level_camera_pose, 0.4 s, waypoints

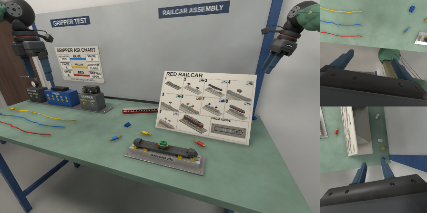R 460 122 660, -29 94 16, 28 -8 96, 40. L -459 107 563, 0 100 0, 89 0 -45, 110. Base. Camera 405, -1 40 92, 100 3 0
R615531415471594516528492596040 L385527391500600500589500455110 B500500500

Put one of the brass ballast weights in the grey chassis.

R618564421468588535563492577040
